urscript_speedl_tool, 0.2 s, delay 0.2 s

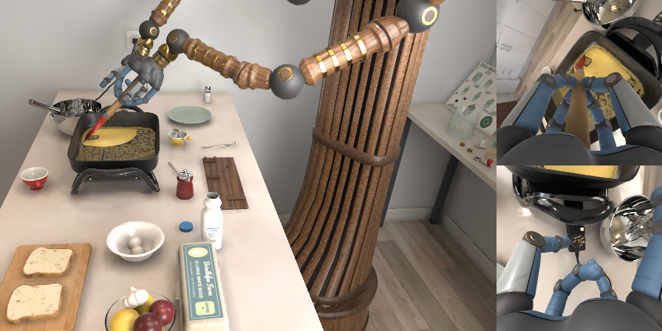R -448 706 1770, -27 88 -38, -81 0 58, 55, tips 0 -37 179, 141 0 160, 0 38 178, 26 0 113. L -397 610 1513, -67 73 -10, -9 5 99, 20, tips 0 20 178, 20 1 179, 1 -20 178, -19 0 178. Base. Camera 844, 4 49 87, 100 -8 0

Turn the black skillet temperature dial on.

speedl(in_tool([0.000, 0.000, 0.000, 0.00, 0.00, 0.00]), a=5) # right
rq_move(183) # right
set_thumb([0.000, 0.000, 0.000]) # right
set_index([0.000, 0.000, 0.000]) # right
set_middle([0.000, 0.000, 0.000]) # right
set_ring([0.000, 0.000, 0.000]) # right
speedl(in_tool([-0.128, 0.015, -0.162, -0.02, -0.27, 0.03]), a=5) # left
rq_move(248) # left
set_thumb([0.000, 0.000, 0.000]) # left
set_index([0.000, 0.000, 0.000]) # left
set_middle([0.000, 0.000, 0.000]) # left
set_ring([0.000, 0.000, 0.000]) # left
set_base([0.000, 0.000, 0.00])
